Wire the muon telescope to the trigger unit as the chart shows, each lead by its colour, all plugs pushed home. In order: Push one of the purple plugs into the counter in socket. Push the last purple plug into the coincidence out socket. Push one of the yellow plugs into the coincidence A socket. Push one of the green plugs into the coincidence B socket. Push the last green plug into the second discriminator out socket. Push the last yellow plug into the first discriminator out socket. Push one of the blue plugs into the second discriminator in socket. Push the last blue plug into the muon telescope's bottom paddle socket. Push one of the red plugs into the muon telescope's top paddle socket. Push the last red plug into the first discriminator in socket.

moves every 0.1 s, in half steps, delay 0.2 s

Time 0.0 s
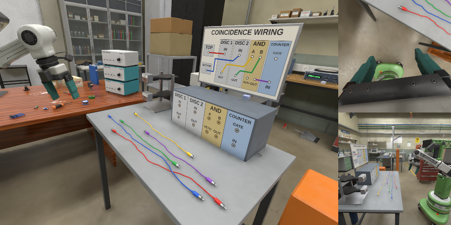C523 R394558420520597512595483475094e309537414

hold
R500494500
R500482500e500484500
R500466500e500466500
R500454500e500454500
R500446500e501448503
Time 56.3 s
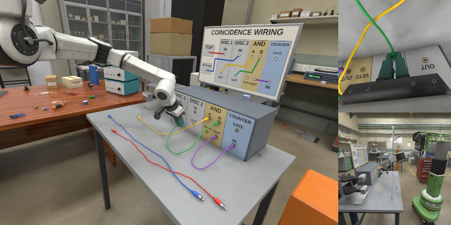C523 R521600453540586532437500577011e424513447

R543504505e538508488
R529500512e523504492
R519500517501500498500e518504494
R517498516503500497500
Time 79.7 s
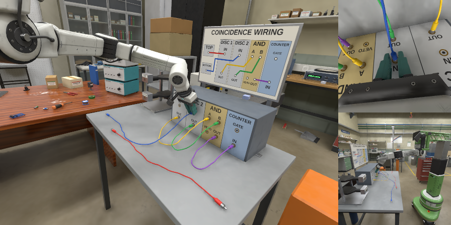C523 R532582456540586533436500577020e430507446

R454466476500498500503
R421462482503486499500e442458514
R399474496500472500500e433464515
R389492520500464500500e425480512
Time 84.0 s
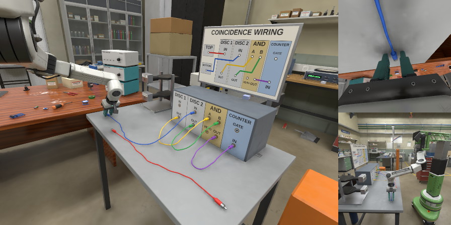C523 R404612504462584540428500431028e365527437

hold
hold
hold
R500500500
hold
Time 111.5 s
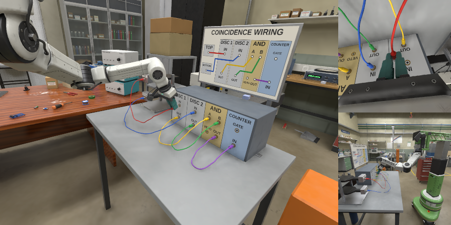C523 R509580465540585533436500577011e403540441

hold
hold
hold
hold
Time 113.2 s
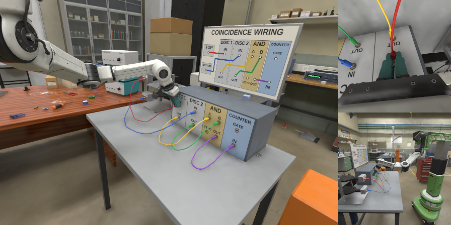C523 R514582480540585533437500577011e410538442

hold
R509500508504500495500
R506500507503500497500
R501500503501500498500
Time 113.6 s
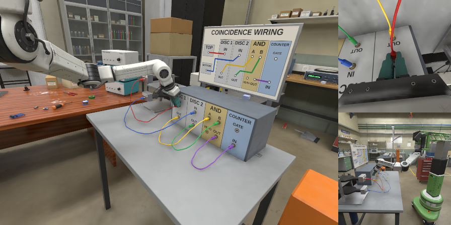C523 R514582480540585533436500577011e410538442

R498500499500500500500
hold
hold
hold
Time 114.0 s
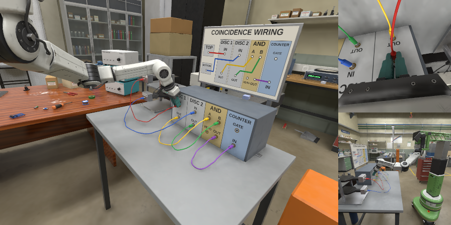C523 R514582480540585533436500577011e409538442

hold
R498498499
R496498498
hold
hold
R496498498499500502510
R496498498499500502509
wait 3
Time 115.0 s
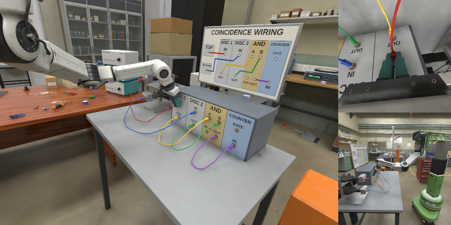C523 R513582480540586533437500577018e409538442

hold
hold
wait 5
R489480489500500500511
R476460479500500500521
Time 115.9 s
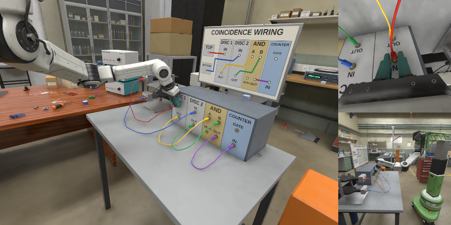C523 R513582480540586533437500577020e409538442

R461440468
R453432463500500500530
R448426458
R447426456500500500520
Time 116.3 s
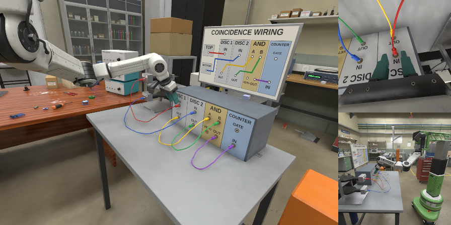C523 R506571474540585533437500577040e402536443

R444430452e455474509
R442432452e455472509
R443432454e458472506
R447434456e464472502
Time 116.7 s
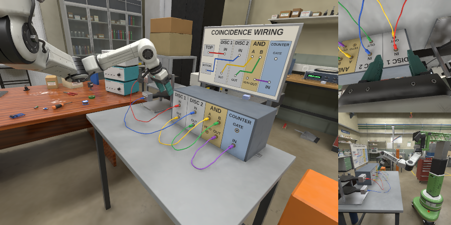C523 R494556464540585534436499577060e392531444

R457448464e471476501
R468462473e480484500
R483480484e491490501
hold
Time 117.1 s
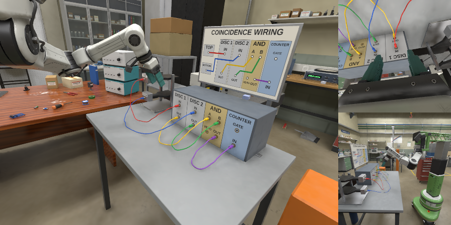C523 R485545457540585534437499577060e385527445

R500500500
hold
hold
hold
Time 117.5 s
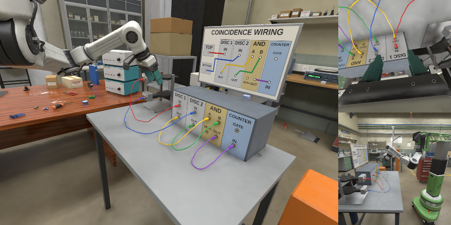C523 R484544456540585533437500577060e385526445

hold
hold
hold
hold
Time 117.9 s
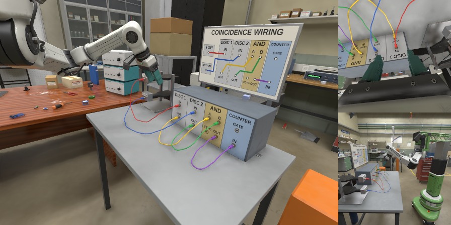C523 R484544456540585533437500577060e385526445

hold
hold
hold
hold
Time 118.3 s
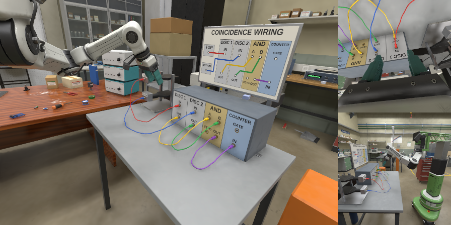C523 R484544456540585533437500577060e385526445

done
